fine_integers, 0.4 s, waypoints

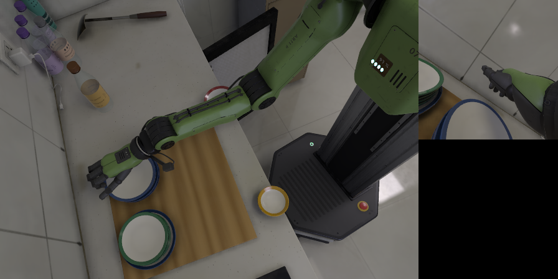R 729 -231 486, 48 -5 -88, 87 -9 48, 0, tips 65 96 80, 23 80 105, 5 84 111, -13 78 106. Base. Camera 535 151 1254, -12 -41 -90, -86 49 -11
72883,-23093,48614,20334,18244,4642,0,6483,9556,8003,2292,8024,10469,461,8447,11072,-1326,7815,10552,0,0,0

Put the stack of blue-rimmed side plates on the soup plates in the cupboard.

76676,-24516,44128,20344,18116,4710,0,6475,9558,8009,2300,8062,10513,457,8453,11061,-1328,7799,10547,-4,0,-3
